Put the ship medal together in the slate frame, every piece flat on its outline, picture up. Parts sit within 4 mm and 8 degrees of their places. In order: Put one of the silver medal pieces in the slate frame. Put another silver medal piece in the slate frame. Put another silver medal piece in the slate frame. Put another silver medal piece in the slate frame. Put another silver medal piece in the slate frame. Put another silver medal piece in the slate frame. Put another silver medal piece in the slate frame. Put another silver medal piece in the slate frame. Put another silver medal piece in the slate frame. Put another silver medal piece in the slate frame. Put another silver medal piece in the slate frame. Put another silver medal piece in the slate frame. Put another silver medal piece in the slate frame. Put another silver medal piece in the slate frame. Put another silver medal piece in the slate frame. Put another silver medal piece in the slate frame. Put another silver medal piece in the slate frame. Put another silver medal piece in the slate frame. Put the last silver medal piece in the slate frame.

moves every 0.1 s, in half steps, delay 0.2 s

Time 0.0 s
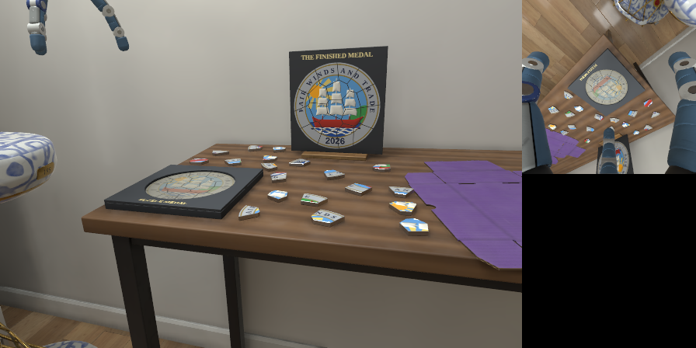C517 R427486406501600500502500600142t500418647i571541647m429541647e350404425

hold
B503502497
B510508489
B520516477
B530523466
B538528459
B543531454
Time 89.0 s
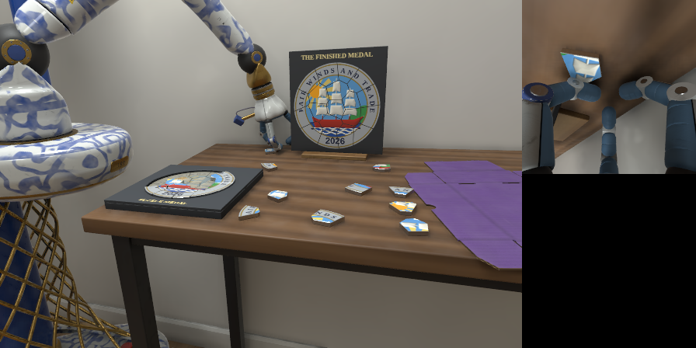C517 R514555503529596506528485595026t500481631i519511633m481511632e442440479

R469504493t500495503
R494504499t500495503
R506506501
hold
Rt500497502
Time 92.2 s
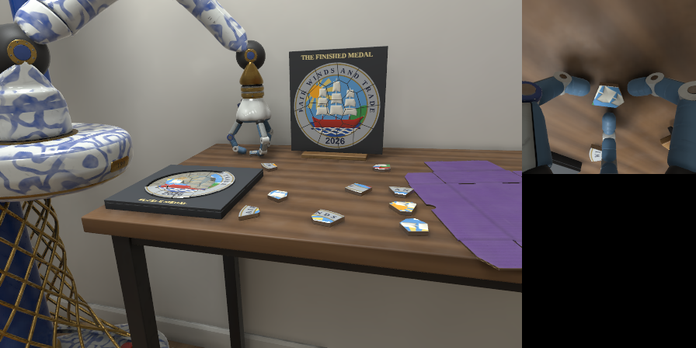C517 R497557492500600500599500487048t500468633i527516633m472516633e437440487

Rt500502500i498499500m502499500
Rt500504500i496498500m504497500
hold
Ri496498501m504498501
Rt500505501i497498501m504498501
R500504500t500505501i497498501m504498501
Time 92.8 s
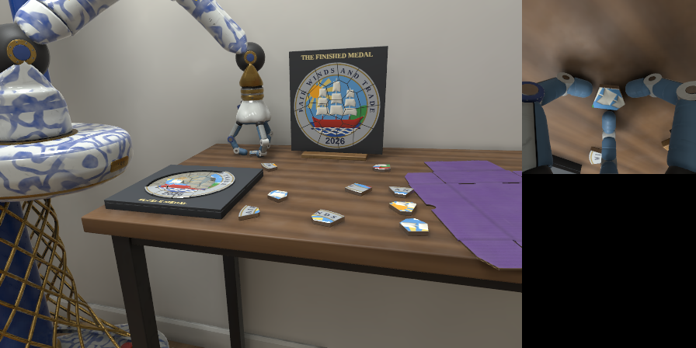C517 R497557492500600500599500487041t500471632i525514632m475514632e437440487

Ri496498500m504498500
Rt500503500m504498500
Ri496498500m504498500
Rt500503501i497498501m504498501
Rt500499500i499499500m501499500
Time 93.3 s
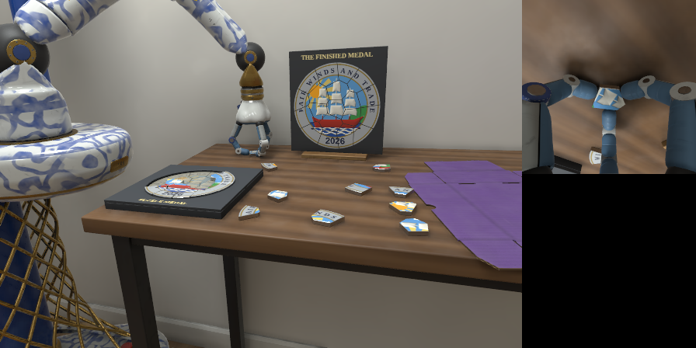C517 R497557492500600500599500487029t500477632i520512632m481511632e437440487

Rt500502499i496498498m504498498
Rt500504497i493496495m507496495
Rt500505497i492496495m508496495
Ri493496496
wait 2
R500490500
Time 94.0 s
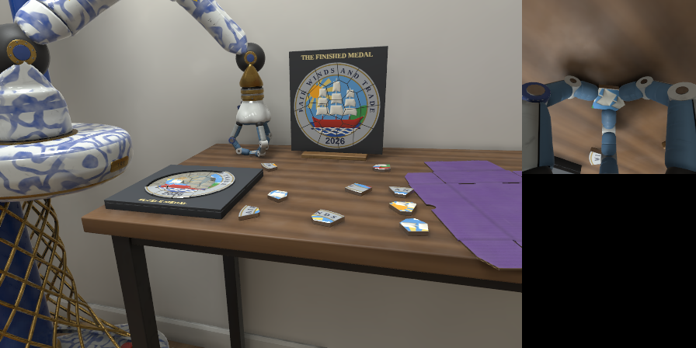C517 R497558492500600500599500487026t500478631i518511631m483510631e437440487

R498474498500498500500
R497450491500490500500
R492434476500478500500
R478444439500460502500e477448459
R466466403500446502500e482448440
R459482381500436502500e489452425
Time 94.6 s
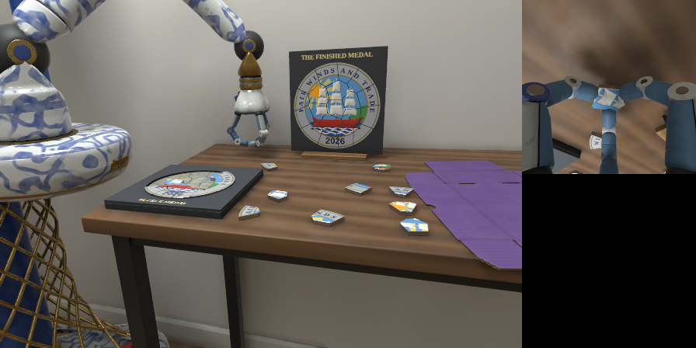C517 R496549490500600500600500495026t500478631i519510631m483510631e434434484

R456488377500430502500e492456417
R456492377500426502500e492464417
R458498379500424502500e494472418
R458504379500426502500e495480420
R456508379502430502500e495486422
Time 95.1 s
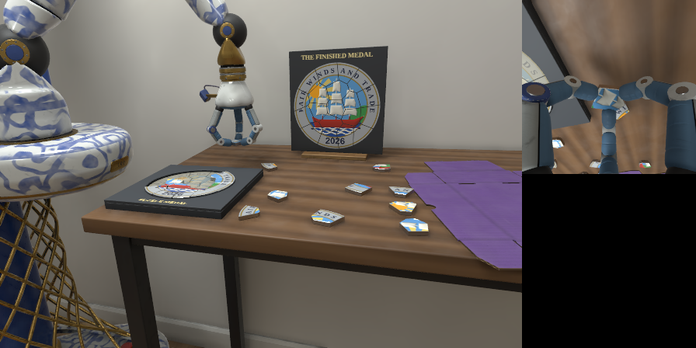C517 R486543461501600500586500550026t500478631i519510631m483510631e430422464

R457512383502438502500e497492424
R462516392500448502500
R474526427498466500500
R486532463498482500500
R494524489
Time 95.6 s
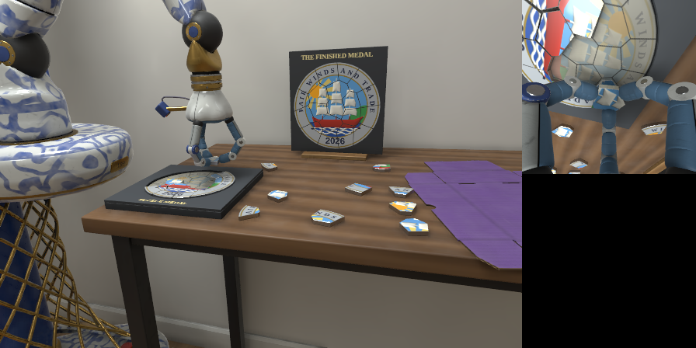C517 R476546430500600501544499590026t500478631i519510631m483510631e429419444

hold
R500500500
hold
hold
hold
Ri493496497m506496497
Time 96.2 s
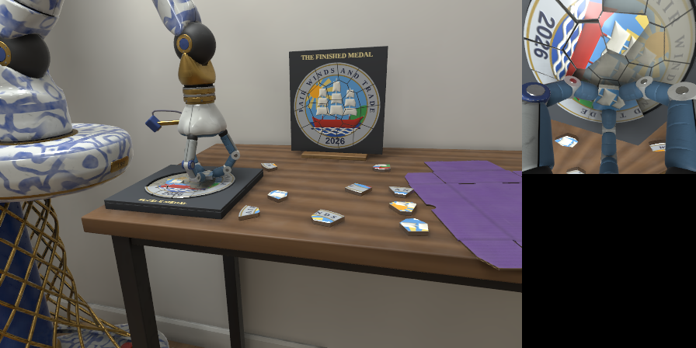C517 R474551425500600500537500593026t500478631i519510631m483510631e432421440

hold
R500500502
hold
hold
R500498500
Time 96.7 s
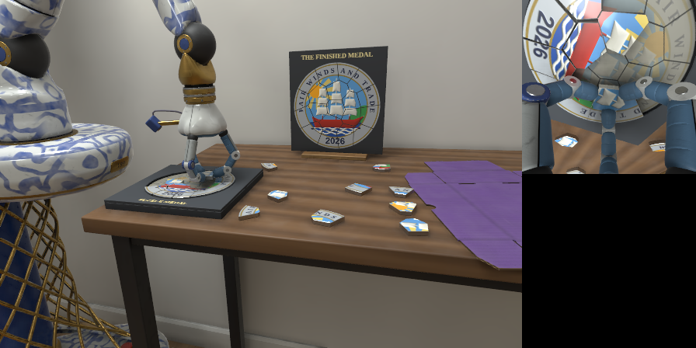C517 R474551425500600500537500593026t500478631i518510631m483509631e432421440

R502500500500498500500
R502502498
R502506498500498500500
hold
R500504500t500502499i497497498m503498498
Rt500501500i499500500m501500500
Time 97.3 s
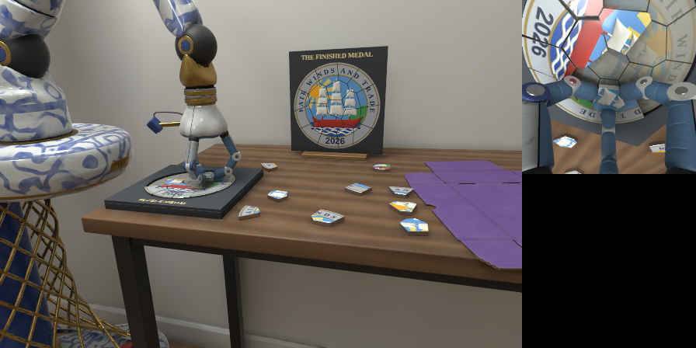C517 R474552425500600500536500593026t500478631i518510631m483509631e433421440

Rt500499500i501501500m499501500
Rt500498500i501501500m499501500
Rt500498499i502501499m498501499
Rt500497500i503502500m496502500
Rt500492501i507504501m491505501
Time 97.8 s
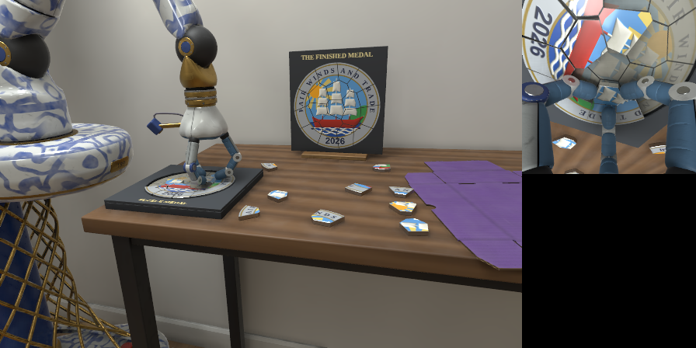C517 R474552425500600500536500593029t500476632i520511632m482510632e433421440

Rt500493501
Ri505503501
Rm497502500
hold
Rm498502500
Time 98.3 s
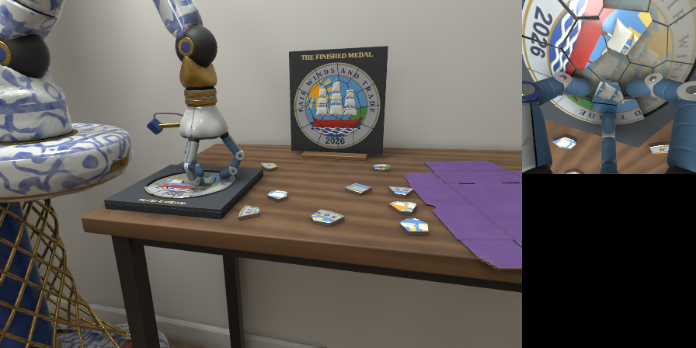C517 R474552425500600500536500593047t500468632i527515633m473515632e433421440

Rm498502501
hold
Rm499501501
R500494500
R500482500
R500470500m500499500
R500462500m501499500
R500468500
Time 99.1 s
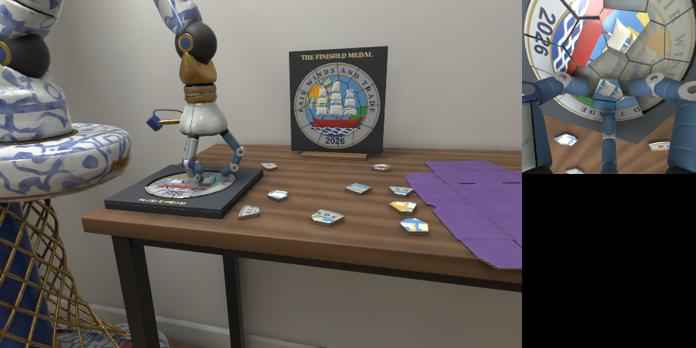C517 R474550425500600500536500593049t500468632i527516633m471517633e432420440

hold
R500496500
hold
hold
B500498502
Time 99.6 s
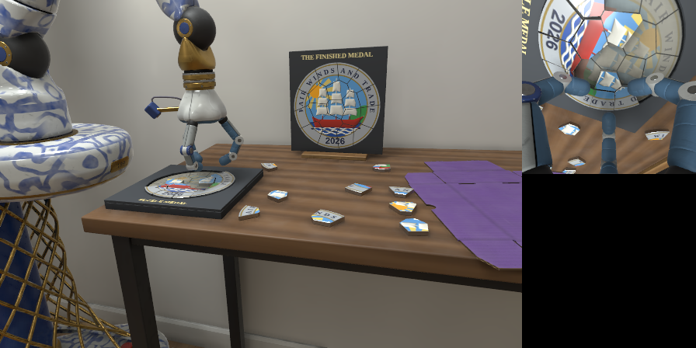C517 R474544425500600500536500593048t500468632i527516633m472516633e428418441

B499494508
B497488516
B496481526
B496475535
B495469543
B494463550
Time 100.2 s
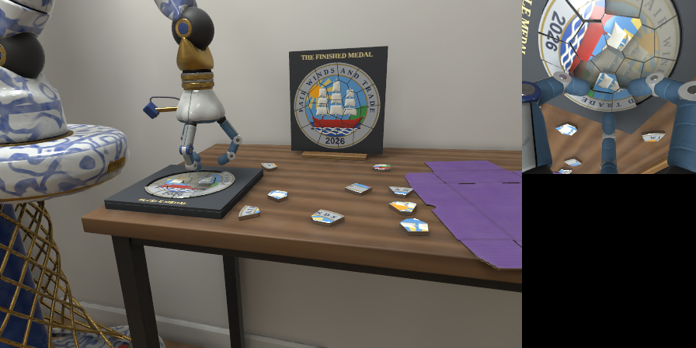C517 R473544426500600500532500595048t500468632i527516633m472516633e426418440

B493458556
B493454562
B493450568
B493447572
B493445575
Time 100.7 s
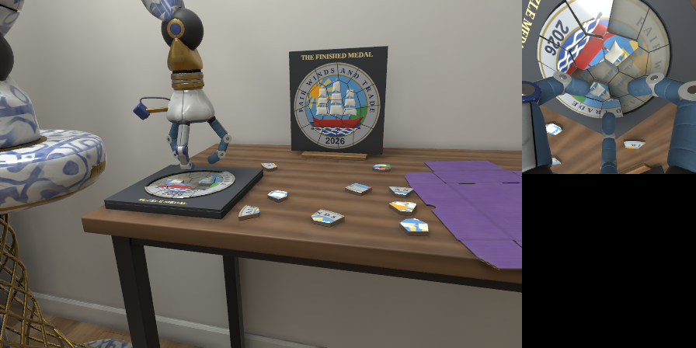C517 R468544428500600500513500599048t500468632i527516633m472516633e419418432

B492444577
B492442578
B492442578
B493444576
B493446574
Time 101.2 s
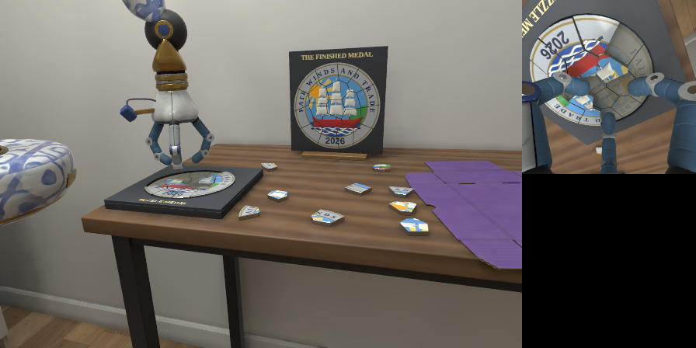C517 R460544429500600500486500599048t500468632i527516633m472516633e411418420

B493448570
B493452565
B493456560
B493460554
B494465548
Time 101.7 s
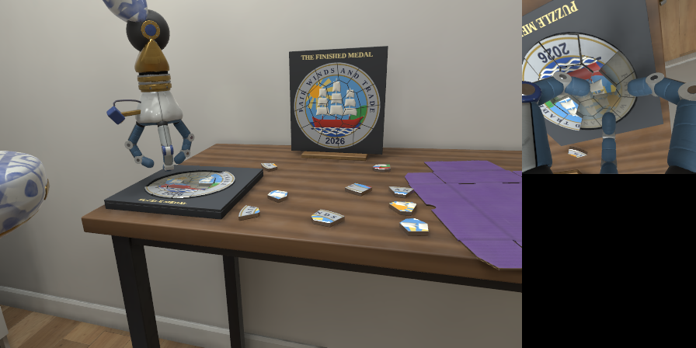C517 R452544427500600500461500592048t500468632i527516633m472516633e408418406

B495471540
B496477531
B497484522
B498490513
B500495506
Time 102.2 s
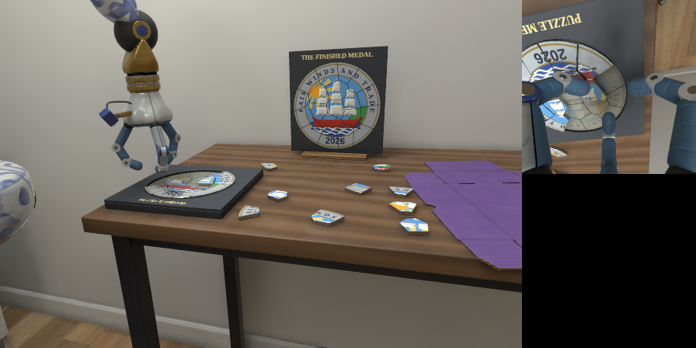C517 R448544425500600500446500584048t500468632i527516633m472516633e407418397

B501494505
B503486511
B506476519
B509466526
B511458533
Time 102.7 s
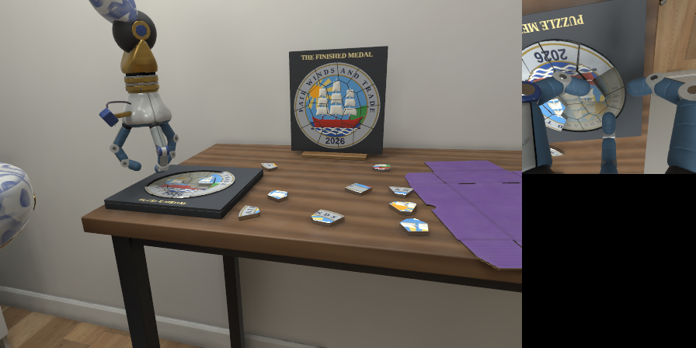C517 R448544425500600500443500582048t500468632i527516633m472516633e409418395

B512451539
B514445544
B516440548
B518435551
B518432554
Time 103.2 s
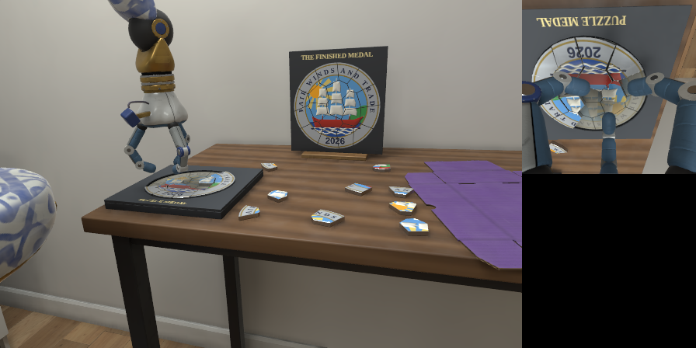C517 R457544421500600500434500575048t500468632i527516633m472516633e422418386

B519431555
B519431556
B519431555
B518433553
B517437549
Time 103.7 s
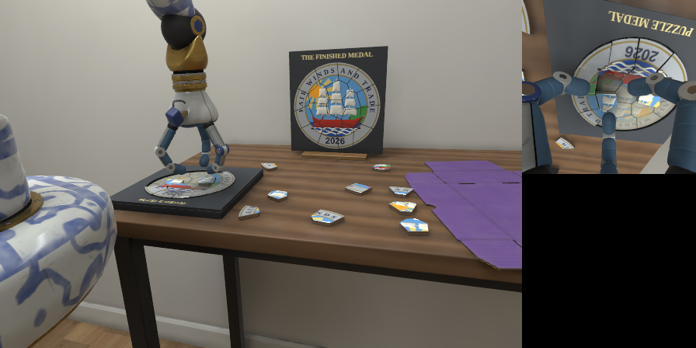C517 R472544417500600500420500560048t500468632i527516633m472516633e444418376

B515442546
B513448541
B511455536
B510463529
B507471523
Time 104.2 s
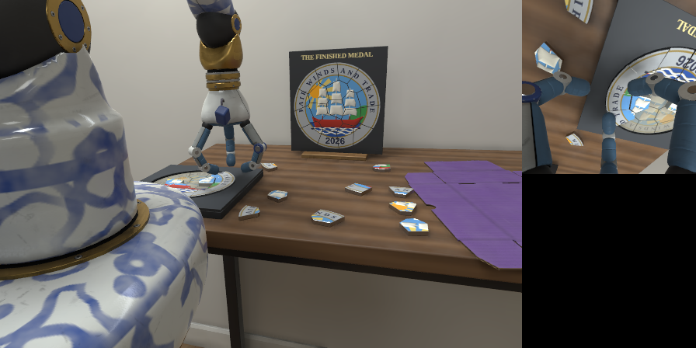C517 R486544416500600500411500545048t500468632i527516633m472516633e466418371

B505480516
B502490508
hold
hold
hold
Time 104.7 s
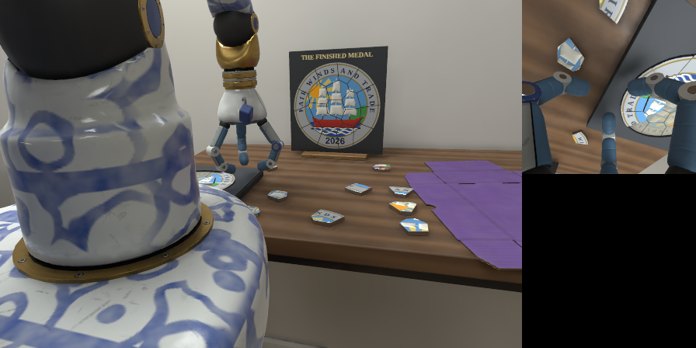C517 R493544416500600500408500539048t500468632i527516633m472516633e475418370

hold
R513498504
R531496511500498500500
R553494521500494500500
R572494529500492500500
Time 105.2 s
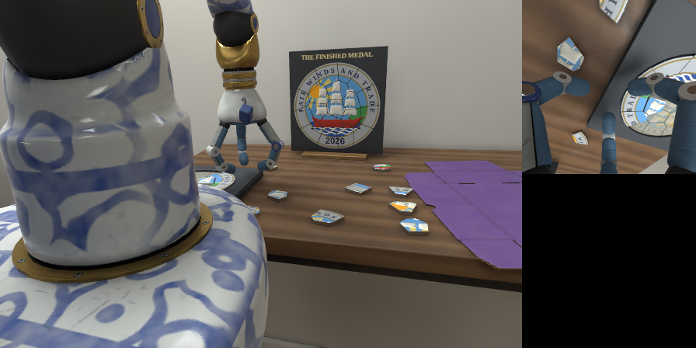C517 R493544417500600500408500539048t500468632i527516633m472516633e475418370

R593492536500490500500
R607492541500486500500
R614494544500484500500
R614498544500484500500
R614502544500484500500
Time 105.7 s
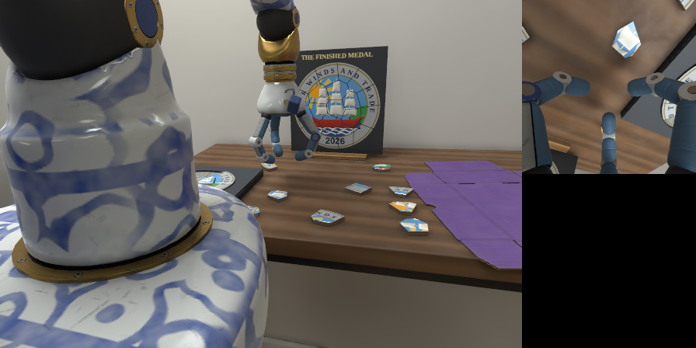C517 R513542425500600500405500531048t500468632i527516633m472516633e486423375

R615504542502484500500
R614508544502484498500e560564529
R612512544502486498500e558574530
R610518545500486498500
R605522540500488498500
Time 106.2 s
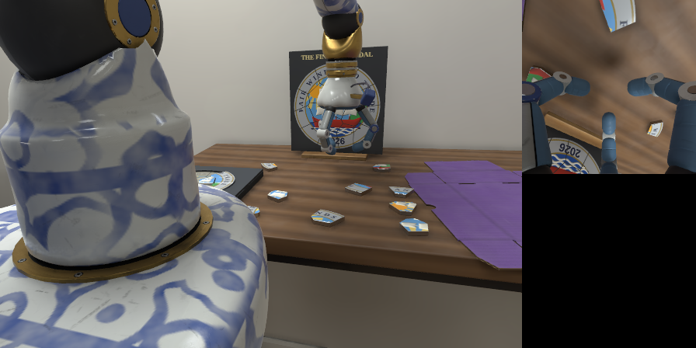C517 R543543436499600499401499517048t500468632i527516633m472516633e503436382

R574536529502492498500
R538544517502496498500
R513530508
R504512503
hold
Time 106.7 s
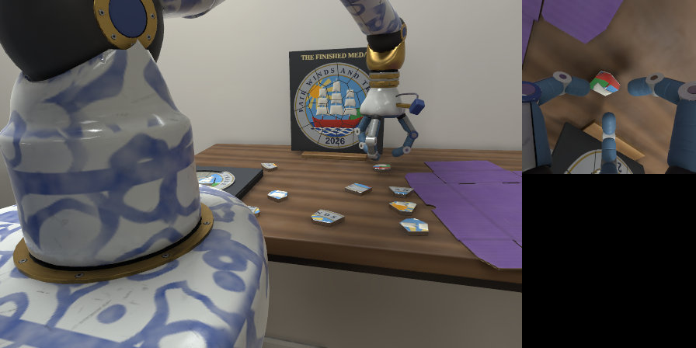C517 R565550444499600499400499508048t500468632i527516633m472516633e516458388

hold
hold
hold
R502510498500506500500
R505522497500512500500
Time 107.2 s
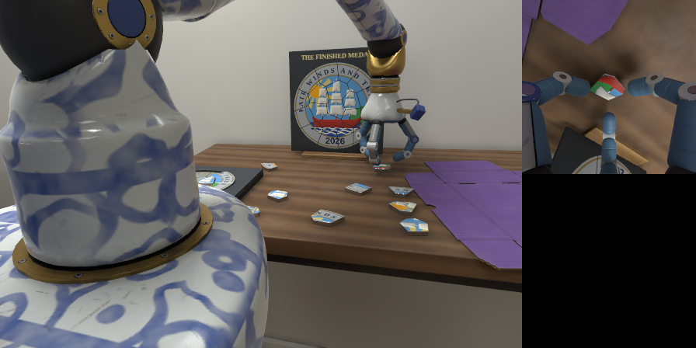C517 R566552445500600500400500508048t500468632i527516633m472516633e517459388

R504528499500510500500
R502522500
R500512500
hold
hold
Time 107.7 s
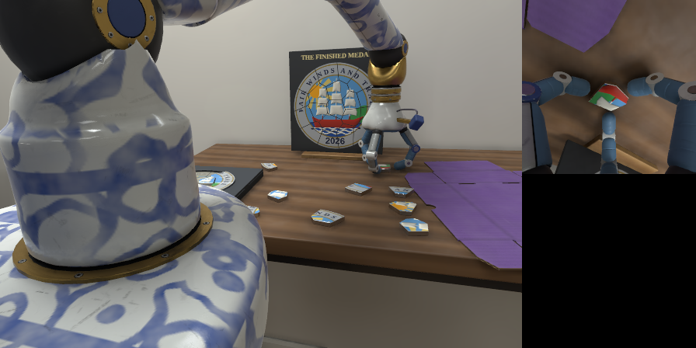C517 R567557445500600500401500514048t500468632i527516633m472516632e517462389

Rt500502500i498499500m502499500
Rt500504500i496498500m504498500
hold
Ri496497500m504498500
Rt500504500i496497500m504498500
Rt500506500i496498500
Ri496498500m504498500
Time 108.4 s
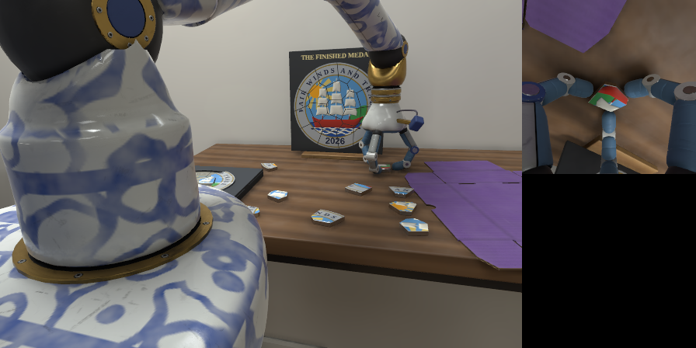C517 R566557444500600500401500514040t500472632i524514632m476514632e517462388

Ri500501500m499500500
R500502500t500499499i498499498m502499499
Rt500502498i494497497m506497497
Rt500504497i490494495m509495495
Rm509495496
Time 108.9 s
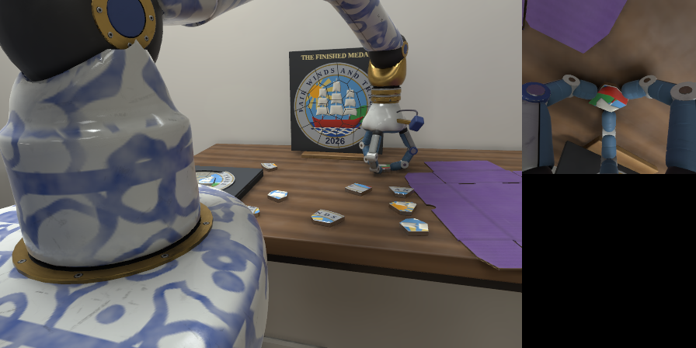C517 R567557444500600500401500514033t500476632i521512632m478513632e517462389

Ri492496496
Rm508497497
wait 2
R500486500
R498472500
R489450496
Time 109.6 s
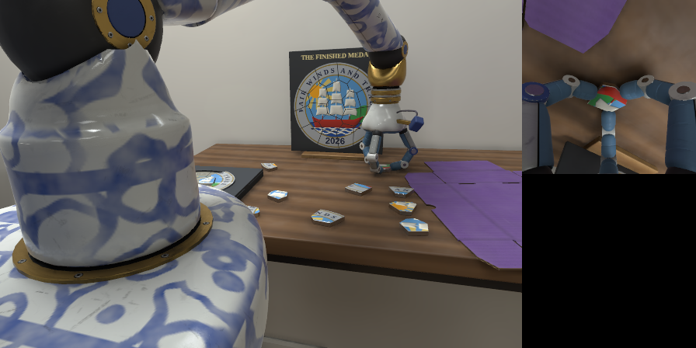C517 R566557444500600500401500514031t500476631i520511632m479511631e517462389

R471438491500502500500
R432448480
R395468472500504500500
R376482467
R374488466500504502500
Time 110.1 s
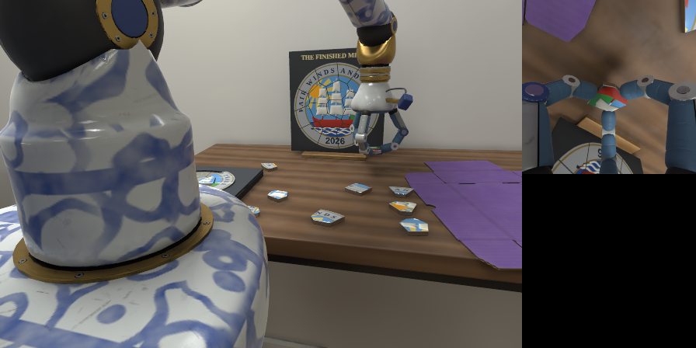C517 R557545442500600500401500515031t500476631i520511632m479511631e512450386

R374490464500504502500e426434481
R372492466498506502500e426442481
R372494466e431452478
R374498466498504502500
R374502466500504500500
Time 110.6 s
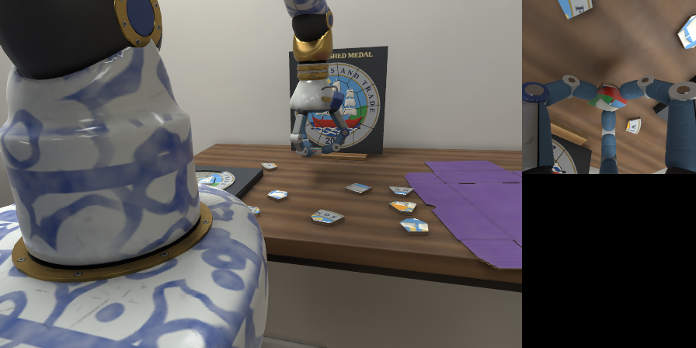C517 R524543433500600500402500519031t500477631i520511632m479511631e493429380

R374504466500504500500
R374506466498504502500
R374508466498504502500
R378510467500504500500
R390512469
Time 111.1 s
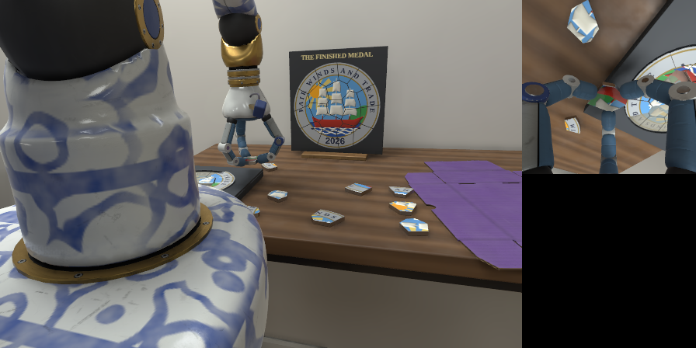C517 R491544424500600500403500523031t500477631i520511632m479511631e477420374

R424522479500502502500
R461532489
R486524498
R496508499
hold
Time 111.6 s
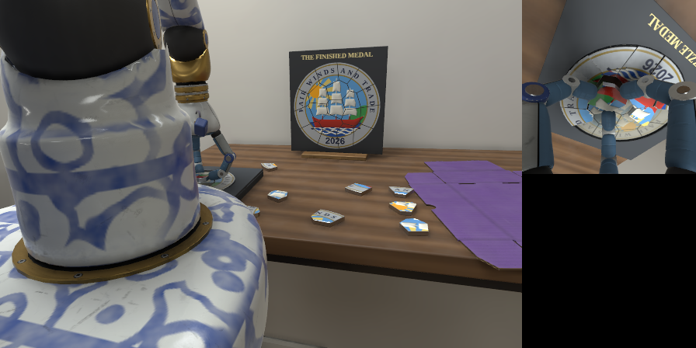C517 R470550418500600500403500525031t500477631i520511632m479511631e466419373

hold
R502504500i491497496m508497496
R502508498
R502508498
R500506498t500503499i493498497m506497497
